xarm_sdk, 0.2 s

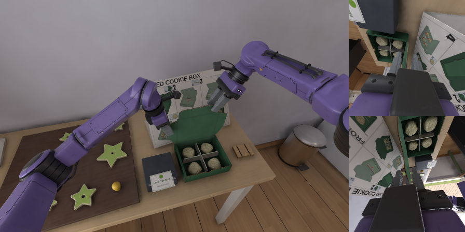R 620 -101 246, -17 47 -87, -94 -34 0, 30. L 559 67 161, 12 -32 -94, 94 34 0, 30. Base. Head 5 45. Camera 131 7 668, 70 6 -71, 9 -100 0
right.set_servo_cartesian([619.7, -100.8, 245.9, -180.0, 30.0, -70.3])
right.set_gripper_position(268)
left.set_servo_cartesian([559.3, 66.5, 161.5, -180.0, 19.9, 109.9])
left.set_gripper_position(271)
base.move(0.0, 0.0, 0.0)
head.move(4.9, 45.1)

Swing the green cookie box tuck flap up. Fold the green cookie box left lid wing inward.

right.set_servo_cartesian([618.6, -97.9, 240.7, -179.9, 30.1, -70.3])
left.set_servo_cartesian([560.6, 63.9, 153.6, -180.1, 20.0, 109.9])
base.move(-0.2, 0.0, 0.0)
